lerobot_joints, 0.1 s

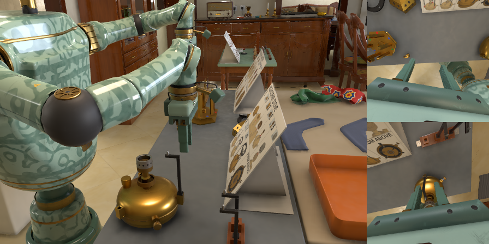R joints 85 26 -77 97 124 -123 114, 473 -94 237, 1 0 -100, -4 -100 0, 32. L joints 107 74 -89 116 141 -124 -111, 393 365 316, 0 0 -100, -29 -96 0, 62. Torso joints 369. Base. Camera 604 -757 571, -18 91 -38, 98 18 -4
{"right_j1.pos": 85.3, "right_j2.pos": 25.6, "right_j3.pos": -77.4, "right_j4.pos": 97.0, "right_j5.pos": 123.7, "right_j6.pos": -123.1, "right_j7.pos": 114.4, "right_grip.pos": 29, "left_j1.pos": 107.2, "left_j2.pos": 74.3, "left_j3.pos": -89.1, "left_j4.pos": 116.2, "left_j5.pos": 141.0, "left_j6.pos": -123.5, "left_j7.pos": -111.3, "left_grip.pos": 56, "t1.pos": 369.5, "forward.pos": 0.0, "left.pos": 0.0, "turn_left.pos": 0.0}

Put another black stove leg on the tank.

{"right_j1.pos": 82.7, "right_j2.pos": 25.5, "right_j3.pos": -73.7, "right_j4.pos": 87.2, "right_j5.pos": 120.3, "right_j6.pos": -124.2, "right_j7.pos": 103.7, "right_grip.pos": 29, "left_j1.pos": 107.3, "left_j2.pos": 74.4, "left_j3.pos": -89.1, "left_j4.pos": 116.2, "left_j5.pos": 141.2, "left_j6.pos": -123.7, "left_j7.pos": -111.2, "left_grip.pos": 56, "t1.pos": 368.7, "forward.pos": 0.0, "left.pos": -0.1, "turn_left.pos": 0.0}
